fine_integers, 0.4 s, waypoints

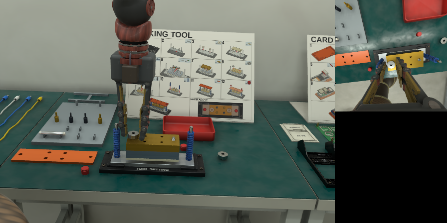R 572 -95 901, 1 0 -100, 14 -99 0, 31. Camera -103 -321 1246, 90 20 -39, 23 -97 4
57181,-9465,90092,-31337,-2137,-101,3127

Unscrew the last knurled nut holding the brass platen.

57150,-9453,90109,-31336,-2136,-112,1626
